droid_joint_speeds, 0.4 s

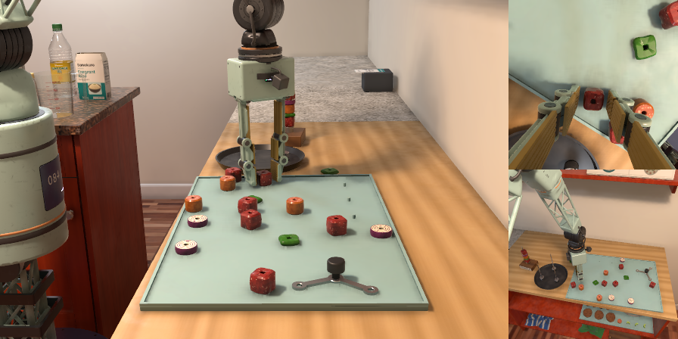R joints 16 39 117 0 24 47, 679 -184 918, 0 0 -100, -89 -46 0, 46. Torso joints 159. Base. Camera 744 -1412 1308, -7 95 -30, 100 6 -3

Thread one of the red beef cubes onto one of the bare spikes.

[0.00, 0.00, 0.00, 0.00, 0.00, 0.00, 0.85, 0.000, 0.000, 0.000, 0.000]
